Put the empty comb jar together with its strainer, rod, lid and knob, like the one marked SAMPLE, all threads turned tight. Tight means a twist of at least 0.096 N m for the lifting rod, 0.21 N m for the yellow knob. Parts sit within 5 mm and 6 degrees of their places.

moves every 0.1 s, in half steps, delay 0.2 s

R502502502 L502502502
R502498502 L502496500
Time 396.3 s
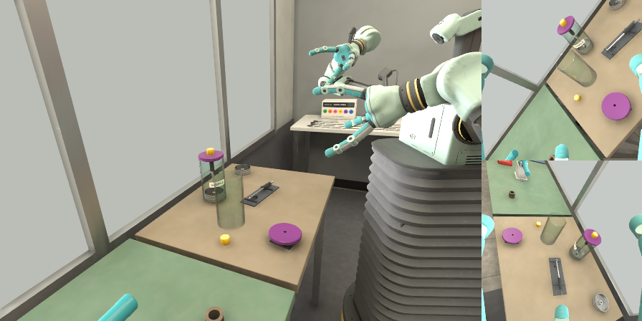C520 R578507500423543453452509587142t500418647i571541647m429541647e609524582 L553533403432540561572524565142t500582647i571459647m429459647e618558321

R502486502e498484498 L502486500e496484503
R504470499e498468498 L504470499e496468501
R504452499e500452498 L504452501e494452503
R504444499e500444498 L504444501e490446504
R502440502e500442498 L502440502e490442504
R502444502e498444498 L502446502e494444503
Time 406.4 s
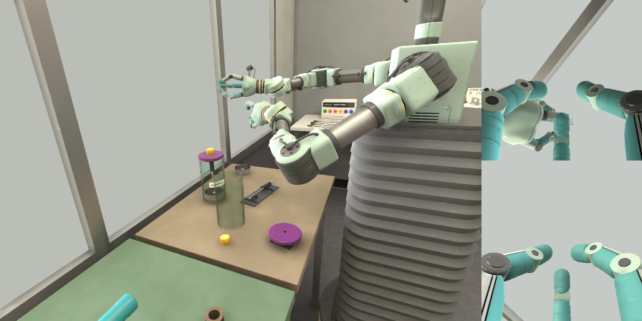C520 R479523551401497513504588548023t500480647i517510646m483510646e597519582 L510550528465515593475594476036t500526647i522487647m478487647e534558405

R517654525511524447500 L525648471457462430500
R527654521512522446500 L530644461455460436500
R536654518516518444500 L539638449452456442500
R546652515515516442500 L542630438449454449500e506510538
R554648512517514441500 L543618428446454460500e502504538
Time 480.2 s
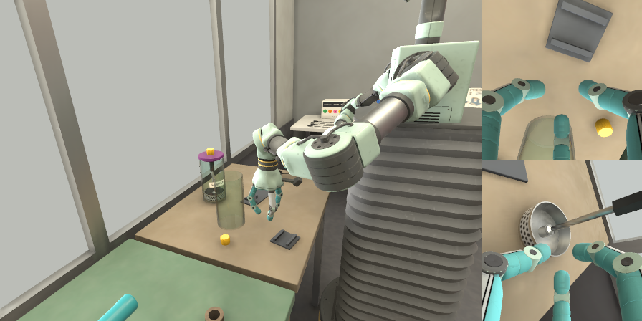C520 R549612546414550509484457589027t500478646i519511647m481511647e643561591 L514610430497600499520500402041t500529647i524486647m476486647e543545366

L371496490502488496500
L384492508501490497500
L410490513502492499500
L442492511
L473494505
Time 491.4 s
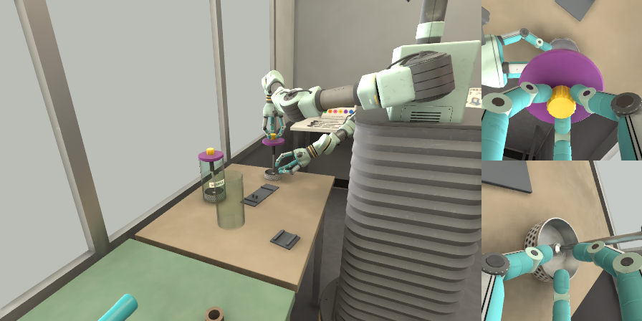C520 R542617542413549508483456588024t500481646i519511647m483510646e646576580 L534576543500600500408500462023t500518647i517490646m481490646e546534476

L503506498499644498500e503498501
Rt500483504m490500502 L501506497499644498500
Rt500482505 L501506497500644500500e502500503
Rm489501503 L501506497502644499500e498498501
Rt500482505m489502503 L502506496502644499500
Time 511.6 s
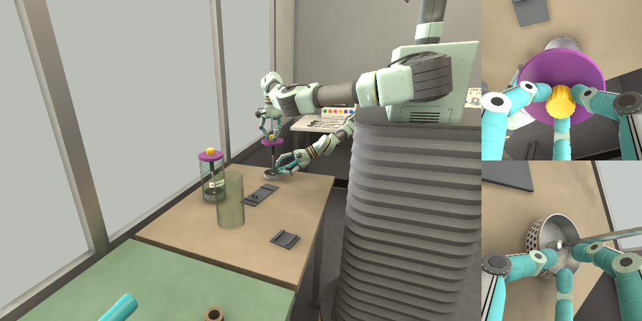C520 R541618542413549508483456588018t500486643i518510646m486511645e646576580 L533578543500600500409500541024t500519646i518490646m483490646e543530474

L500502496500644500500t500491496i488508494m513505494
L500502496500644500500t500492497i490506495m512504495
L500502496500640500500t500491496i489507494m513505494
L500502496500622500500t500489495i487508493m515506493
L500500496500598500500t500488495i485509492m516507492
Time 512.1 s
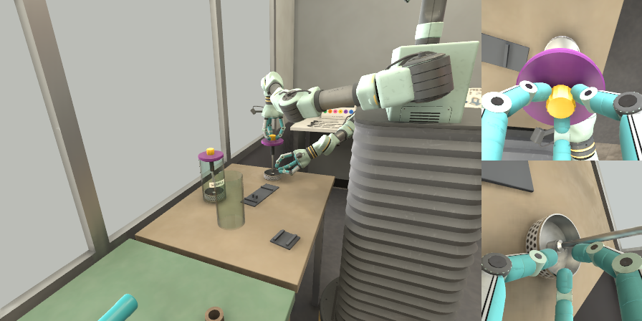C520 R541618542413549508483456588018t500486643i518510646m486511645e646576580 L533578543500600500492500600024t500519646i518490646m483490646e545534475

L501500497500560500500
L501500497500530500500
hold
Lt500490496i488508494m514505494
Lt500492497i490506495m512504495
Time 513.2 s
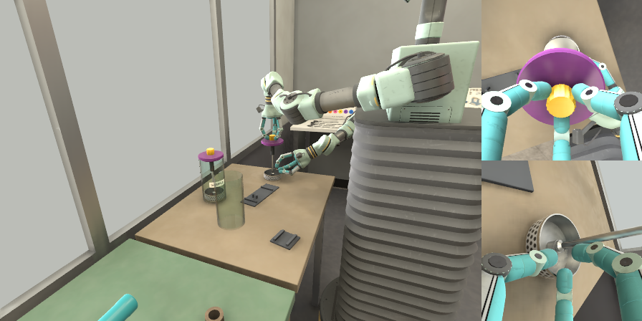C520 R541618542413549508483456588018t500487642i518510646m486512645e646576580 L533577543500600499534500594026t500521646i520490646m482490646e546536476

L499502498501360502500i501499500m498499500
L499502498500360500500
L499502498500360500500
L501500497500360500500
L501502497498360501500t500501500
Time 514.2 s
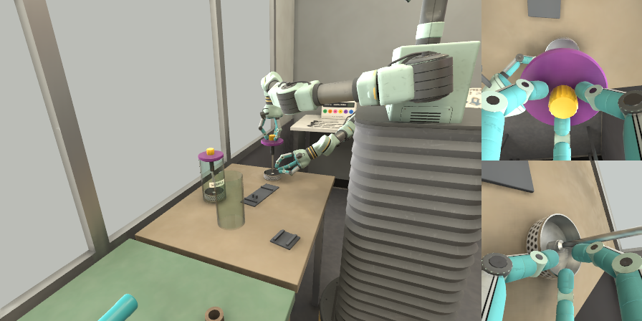C520 R541619542413549508483456588018t500488642i518510646m487513645e646576580 L533578543500600500400500495033t500525647i522488647m479488646e542527474

L501500497500360500500i500499500
L498500497500360500500t500501500
L498500497500360500500
L499502498500360500500
L499502498500360500500
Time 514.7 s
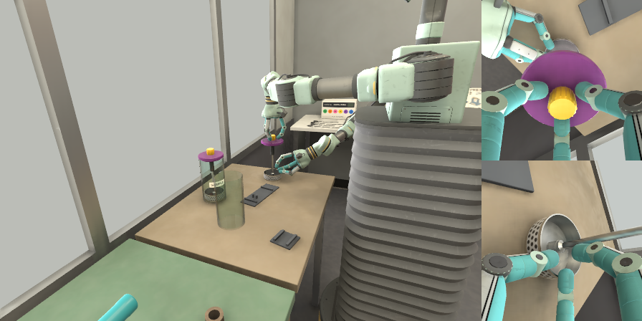C520 R541619542413549508483456588018t500488642i518510646m487513645e647576580 L533577542500600500454500411034t500525647i522487647m478488646e541522473

L499502498500360500500
L499502498500360500500
L501502497500358500500
L501502497500358500500
L502502499500360500500
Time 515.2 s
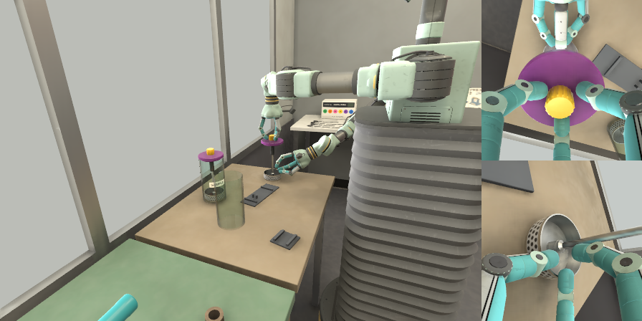C520 R541619542413549508483456588018t500488642i518510646m487513645e647576580 L532577542500600500552499415035t500526647i522487647m478487646e540516473

L499502498499364503500t500496500i497502500m503502500
L499502498498380501500t500495500i496503500m504502500
L499502498500404500500t500495500i496503500
L499502498500440500500t500495500i500500499m504502500
L501502497500476500500t500499500i500499500m504502501
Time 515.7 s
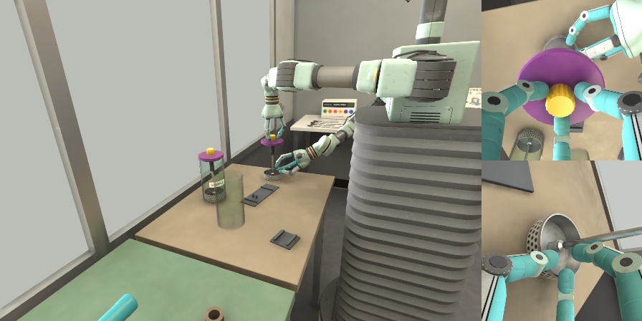C520 R541619542413549508483456588018t500488642i518510646m487513645e647576580 L532578542500600499600500499030t500523647i520488647m480489646e541510474

L501502497500518500500m504502500
L501502497500552500500t500494497i491504497m505504497
L501502497500588500500t500485493i481511491m515509491
L499502498500614500500t500481491i477514487m519511488
L499502498502632499500i480514488m519510488
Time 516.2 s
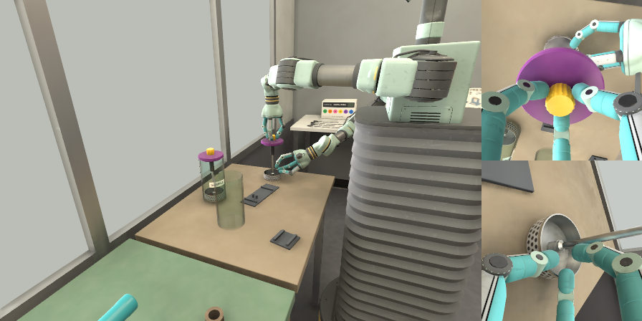C520 R541619542413549508483456588018t500488641i518510646m487513645e647576580 L532577542500600499599500513026t500521647i520488647m483491647e541509474

L499502498501638497500i480514488m520510488
L501502497500638500500i480515487m521510487
L501502497500638500500t500481491i478516486m522511487
L501502497500638500500t500481490i477516485m522511486
L499502498499638498500m523511486
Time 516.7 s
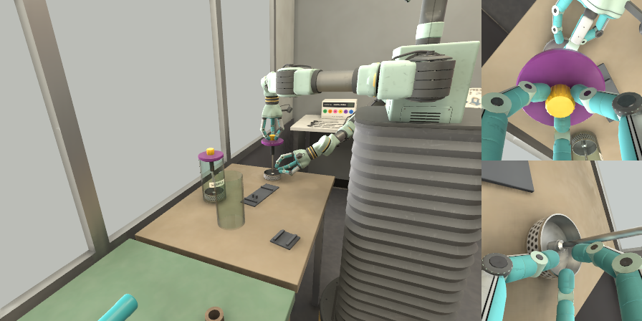C520 R541619542413549508483456588018t500488641i518510646m487513645e647576580 L532578542500600500571500429023t500519646i518489646m484491646e540516473

L499502498500638500500t500479489i475517483m524512484
L501502497500640500500i475518483
L501502497500640500500i474518482m525513484
L501502497500640500500t500478488m525513483
L499502498500638500500i473518481m525514483
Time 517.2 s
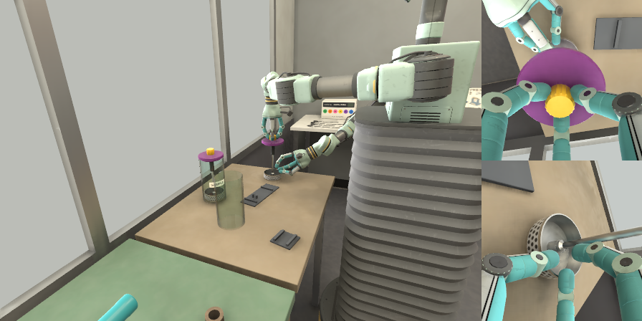C520 R541619542413549508483456588018t500488641i518510646m487513645e647576580 L533578542500600500477500403023t500518646i519490646m484491646e541522473

L499502498500634500500
L499502498499618498500i472519480m526514482
L501502497499594498500
L500502496500558500500i473519480
L500502496500528500500
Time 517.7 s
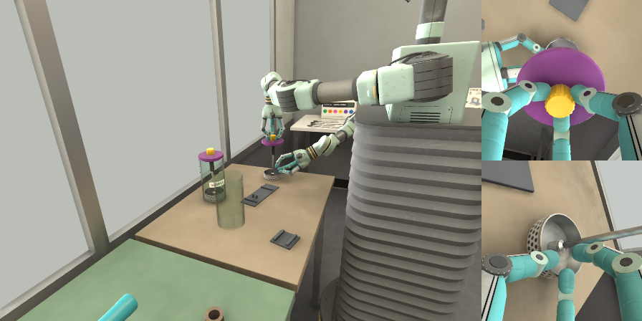C520 R541619542413549508483456588018t500488641i518510646m487514645e647576580 L533578543500600500406500467022t500518646i519490646m485491646e542527473

hold
L498502497500502500500
hold
hold
L501502497500518500500
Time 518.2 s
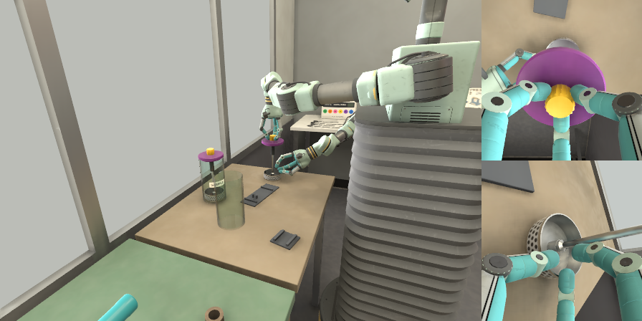C520 R541619542413549507483456588018t500488641i518510646m487514645e647576580 L533578543500600499400500492022t500518646i519490646m484491646e542528474

L501502497500536500500
L501502497500552500500
L500502496500556500500
L498502497500556500500
L498502497499556498500
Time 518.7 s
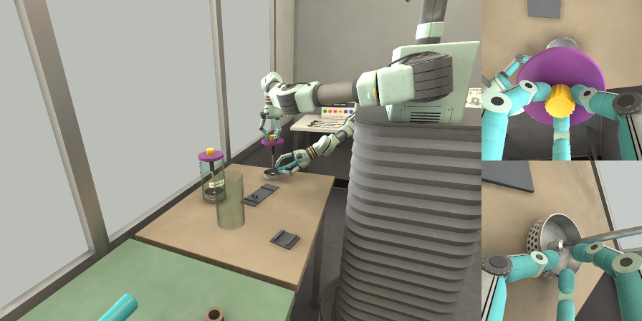C520 R541619542413549507483456588018t500488641i518510646m487514645e647576580 L533578543500600500400500509022t500518646i519490646m485491646e543529474

L498502497499556498500
L500502496500558500500
L500502496500558500500i473520480
L500502496500558500500
L498502497500556500500
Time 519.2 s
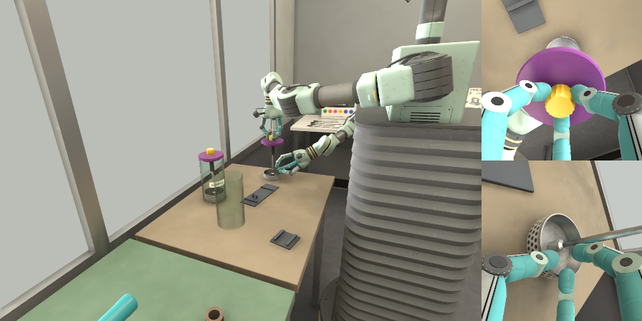C520 R541619542413549507483456588018t500488641i518510646m487514645e647576580 L533578543500600499413500549022t500518646i519490646m484491646e544531474

L498502497500556500500
L498500497500556500500
L500500496500558500500
L500500496500558500500
L498500497500558500500
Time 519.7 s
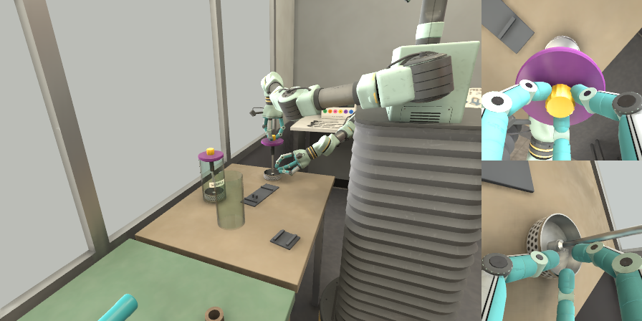C520 R541619542413549507483456588018t500489641i518510646m487514645e646576580 L533578543500600500441500581022t500519646i519491646m485491646e544533475

L498500497500556500500
L498500497500556500500
L500500496500556500500
L498500497500558500500
L498500497500558500500
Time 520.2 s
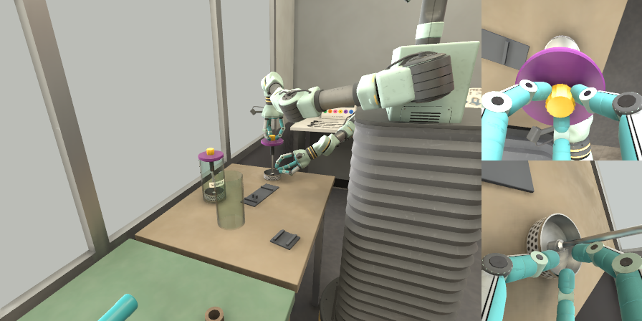C520 R541619542413549507483456588018t500489641i518510646m487514645e646576580 L533578543500600500480500598022t500519646i519491646m485491646e545534475

L498500497500556500500
L498500497498556501500
L500500496498554501500
L500500496500538500500
L498500497500520500500
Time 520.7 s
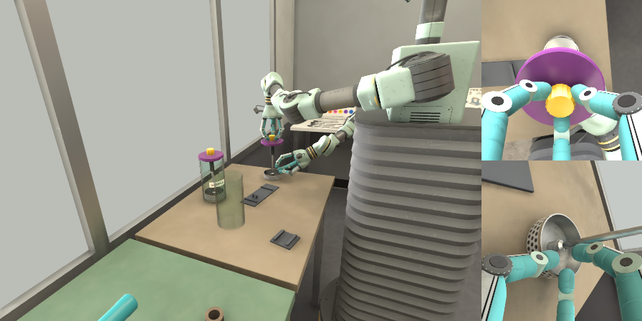C520 R541619542413549507483456588018t500489641i518510646m487514645e646576580 L533578543500600500522500598022t500519646i519491646m485491646e546536475

hold
L498500497
hold
L500500496500496500500t500483492i479515487m520510488
L498500497500474500500t500494498i493506497m507503497
R507528500 L498500497500444500500t500501500i501500500m499500500
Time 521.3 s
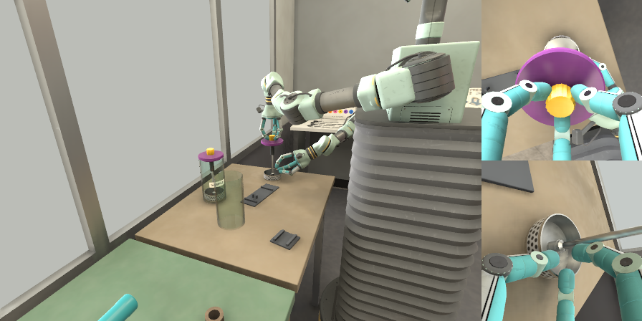C520 R541619542413549508483456588018t500489641i518510646m487514645e646576579 L533578543500600500538500592022t500519646i519490646m484492646e547536476

L498500497500406500500t500502500i501499500m498499500
R507530500 L500502496500376500500t500502500i502498500m497499500
L498502497500360500500t500502499i502497499
L499502498500358500500t500498500i495501500m503501501
R507530500 L499502498500374500500t500499500i495501500
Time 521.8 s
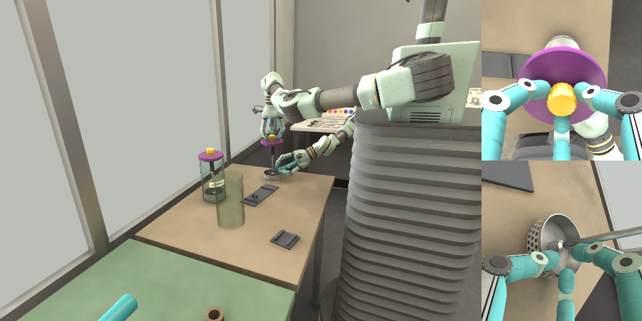C520 R541619542413548508483456588017t500489641i518510646m487514645e647577579 L533578542500600500493500600029t500523647i521490647m482490646e545535475

L499500498500400500500m501500500
L498502497500438500500t500500499i495502500m499500499
R507530500 L499502498500470500500t500497499i499500500m502503499
Lt500487495i487507493m516511492
Lt500477490i477513485m527517483
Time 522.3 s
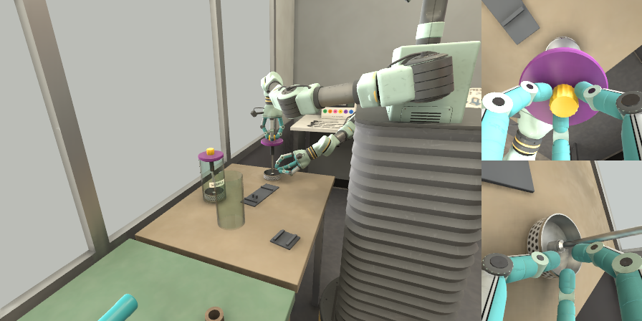C520 R541619542413548507483456588017t500490641i518510646m488514645e647577579 L532578542500600500421500561028t500524647i517490647m482488647e543531474

Lt500479490m526517483
hold
hold
L499500498i478511486
L497500499m524518483
hold
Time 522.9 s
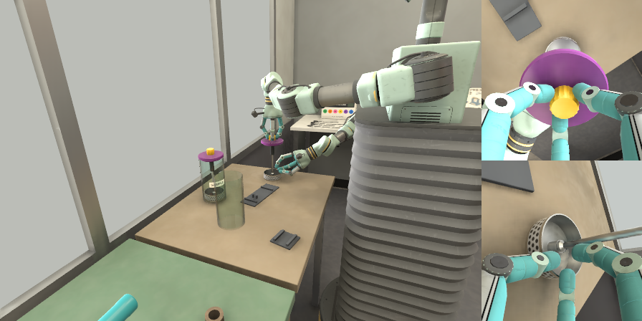C520 R541619542413548508483456588017t500490641i518510646m488514645e647577579 L532578542500600500418500557023t500521647i515492646m484488647e543531474

hold
hold
L499502498500518500500
L499502498500538500500
L499500498500554500500
L499500498500558500500t500478489i476514484m528520480
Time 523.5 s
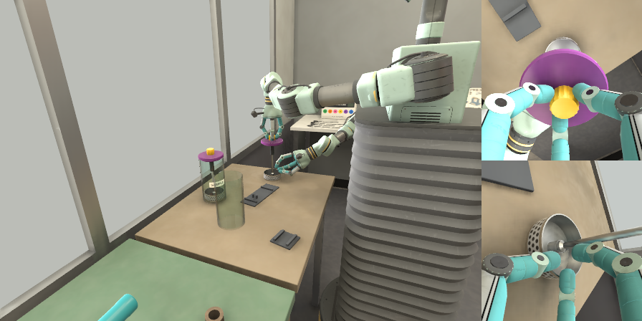C520 R541619542413548508484456588017t500490641i518510646m488515645e647577579 L532578543500600500419500559023t500521646i515491646m484488647e543531474

L499500498500558500500t500479489i478514485m528517481
L501502497500558500500t500478488i478515484m530516479
L502502499500558500500t500475487i477518482m535516476
L501500497500558500500t499473485i475520479m538517473
L499500498500558500500m537517473
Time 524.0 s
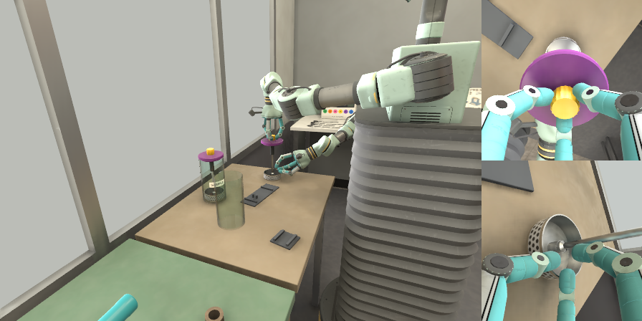C520 R541619542413548508484456588016t500490641i518510646m488514644e647577579 L532578543500600500449500586023t500521646i512489645m481492647e544532475

L499502498500556500500t499473485m537516474
L499502498500544500500t499473485i477521480m538515474
L500502496498532501500
L500502496498524501500t499473485i479522480m540513473
L500502496500522500500
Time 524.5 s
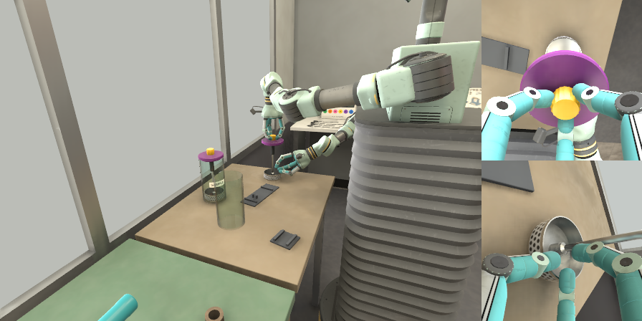C520 R541619542413548508484456588016t500490641i518510646m489514644e647577579 L532578543500600500487500599022t500521646i510489645m479494647e545534475

R499502498500500500500 L499502498500498500500t499473485i480523480m541511473
Lt499473485
Lt499473485i480524480
Lt498473485i477523480
Lt498473485i476522479m538515472
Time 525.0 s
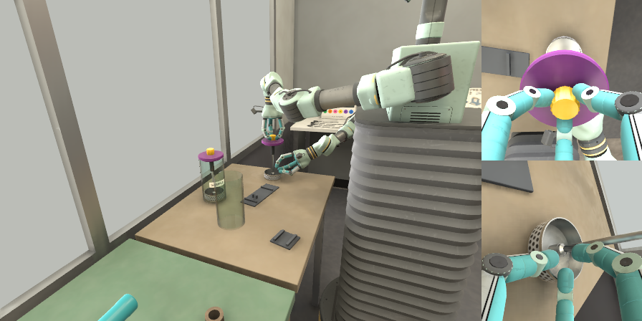C520 R541618542413548508484456589018t500486643i518510646m487511644e647577579 L532578543500600500494500600022t500521646i512490645m481492647e545534475

Lt499477487i478519482m534514477
R503514498 L499502494500478500500t499490496i490509494m515506493
R503520498 L500502496500450500500t500501500i500499500m499500500
R503524498 L500502496501412502500t500502500i501499500m498499500
R504528500 L500502496501382502500t500497499i498501499m504502498
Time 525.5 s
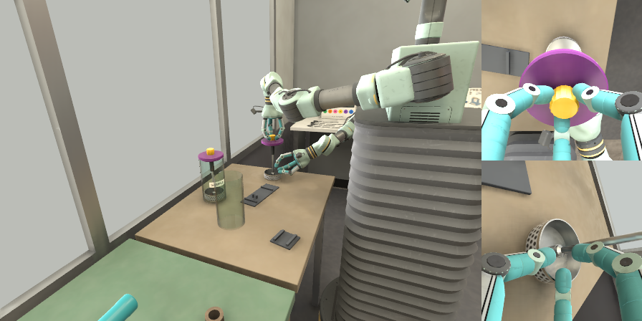C520 R541618542413548508484456589019t500484644i518510646m486510645e647577579 L532578543500600500491500600023t500522646i514491646m483490647e545534475

R504530500 L501500497500378500500t500485494i484509492m518511491
R504532500 L501498497500394500500t500480491i479513487m524515486
L499498498500430500500t500477489i476513484m524519483
R505530501 Lt500474487i472513481m523522482
Lt500472484i468514477m524525478
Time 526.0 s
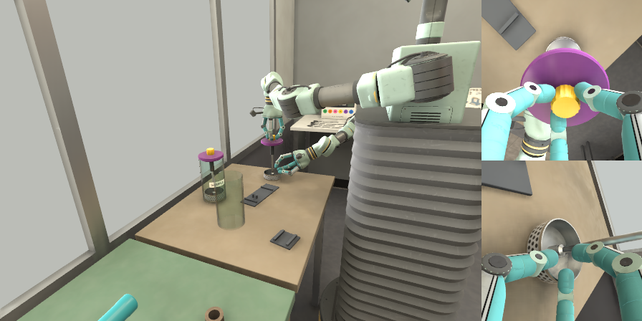C520 R540619542412547507484456589018t500488642i518510646m487513645e647578579 L532578543500600500426500568023t500523647i515493645m487487646e543531474

Lt500469482i465516473m527527475
L500498500500498500500t500468481i464517472m528528473
hold
Lm528529473
L502498499502500499500
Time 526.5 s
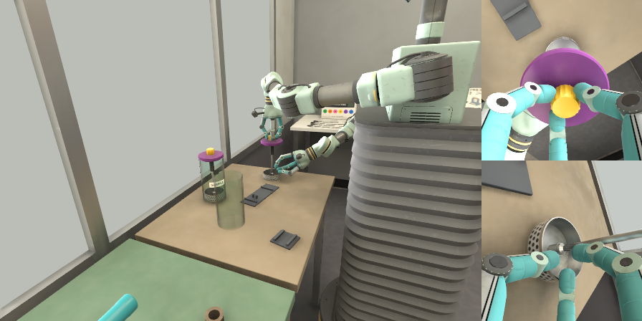C520 R540619542412547507484456589017t500489641i518510646m488514645e647578578 L532578543499600500417499555021t500522646i514493645m488487646e543530474

L502498499502514499500i465516471m527530472
L500498500500532500500
L500498500500548500500
L500498500500556500500i467517472
L500498500500558500500i469518474m531529471
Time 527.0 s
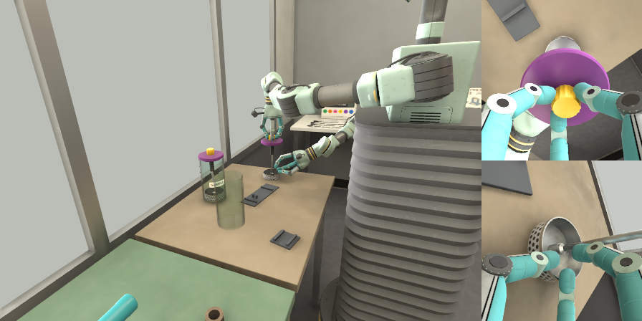C520 R540619542412547507484456589017t500489641i518510646m488514645e647578578 L532578543499600500421499561021t500523646i513492645m486488646e543531474

L500498500500558500500
L500498500500558500500i474520476m535526469
L500500500498558501500i477521477m537524469
L500500500498558501500i479521479m539522469
L501500497498558501500i481522479m540521468
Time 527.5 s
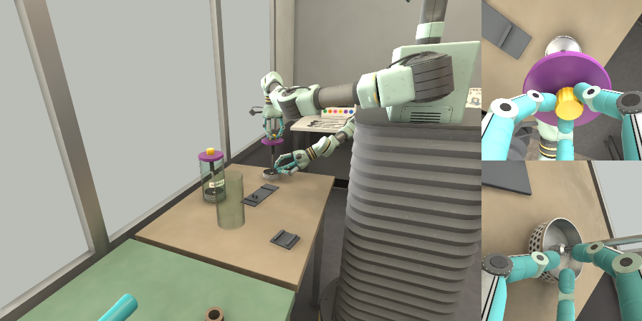C520 R540619542412547508484456589017t500489641i518510646m488514644e647578578 L532577543500600501452499588022t500522646i505490643m478494647e544532474

L501500497500558500500
L501500497500558500500i482523480m541520468
L499500498498548501500
L501500497498536501500
L500500496498524501500i483525480m542518468
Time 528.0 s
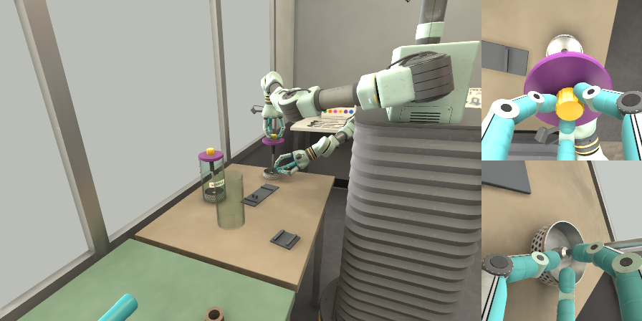C520 R540619542412547508485456588015t500490641i518510646m490513644e647578578 L532577543500600501492499600022t500522646i505490643m477494647e545534475

L500500496498520501500
L498500497498520501500
R499502498500500500500 L499502498500498500500t499468481i485526480m543517468
hold
L500502496
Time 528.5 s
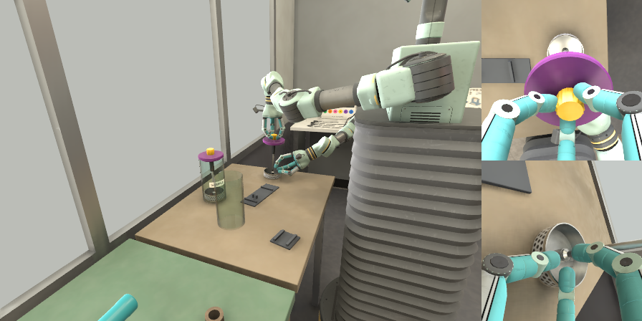C520 R540619542412547508485456588015t500489641i518510646m490512643e647578578 L533577543500600501513499599022t500523646i504490643m477495647e545535475

Lt499468480i483526479m542519466
Lt499468480m541520467
Lt499468481m540520468
L500502500498486501500t499468481i480526478
L499502505497466499500t499468481
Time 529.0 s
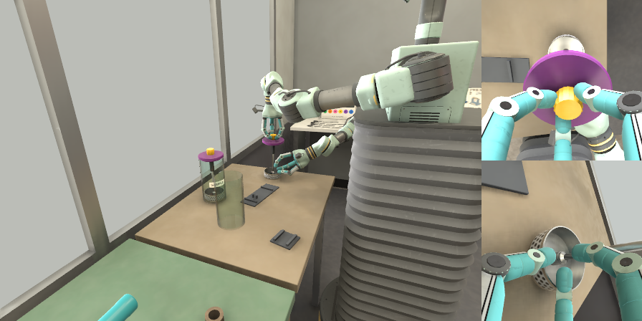C520 R540618542412546508485456588018t500484644i518510646m488510644e647578578 L532577543500600501508499600021t500523646i509492644m482491646e545535475

L496502509497450499500t499468481m538521469
L494502510497442499500t499471484i480521481m532519475
L495502508498444501500t499487495i490509494m513510493
L499502505498446501500t500501500i497498500m496502501
R504504495 L500502500501446502500t500502500i498498500m495501501
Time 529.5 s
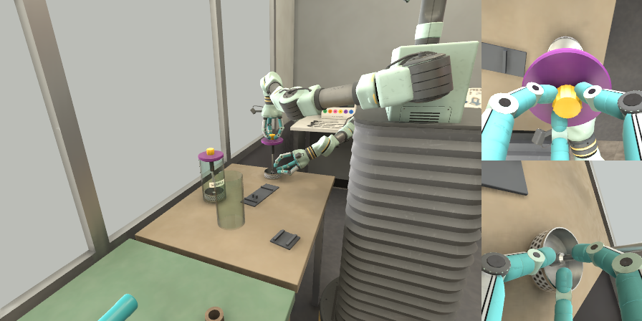C520 R540618542412546508485456588019t500484644i518510646m487510644e647578578 L532578545500600500484500599021t500524646i514495645m487489646e546532477

R504496495 L502502499501440502500t500503500i499497499m494501500
R503488498500500496500 L504502500503426501500t500504500i501497499m496501499
R504484502499500491500 L505502501500412500500m496502500
R504484511 L504500500500408500500t500499500m497502500
R506488515t500498501i501501501m498501501 L503500498500410500500t500497500i501499500m497502500
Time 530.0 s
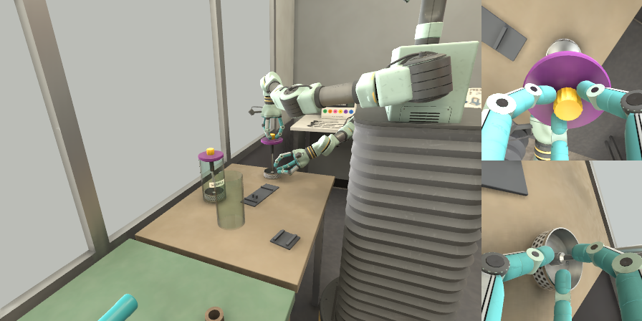C520 R540617542412547508485456588023t500481645i518510646m483511646e647577579 L532578546500600500444500583028t500527647i514492645m481486647e547531478

R507496517 L502502496500428500500m497502500
R504498511i501501500 L501502495500446500500m496502500
R502500508 L501502495500468500500
hold
Lm498501501
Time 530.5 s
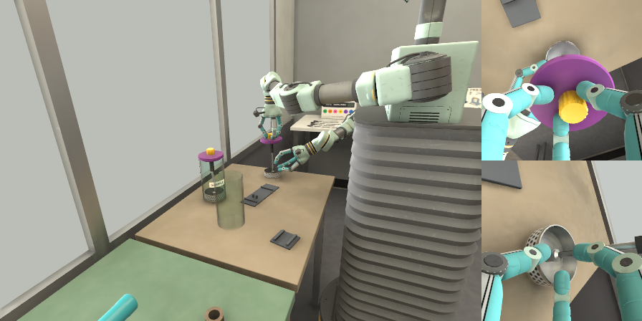C520 R541615545414550508483457588027t500478647i519511647m481511647e647574582 L532578547500600499407500538030t500526647i515490645m479487646e546528478

hold
hold
R503500501 L502500499501500502500
R505498504499500498500 L504498502m499501501
R505498509 L505498504
R506500510 L509500507m499501501
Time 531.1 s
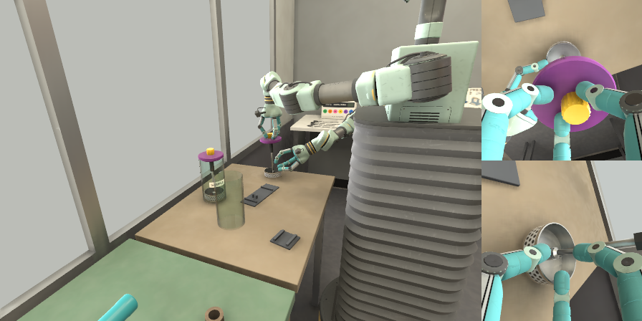C520 R541615546414550508483457588028t500478647i519511646m481511647e648574582 L532577547500600500405500530030t500526647i515490645m478488646e546528478

R505506509e501490509 L508500505
R505510504e499494505 L508500505m500501501
R503514501e498498501
R502516499e498502497 L503502498
R501520497e498504497 L502504496
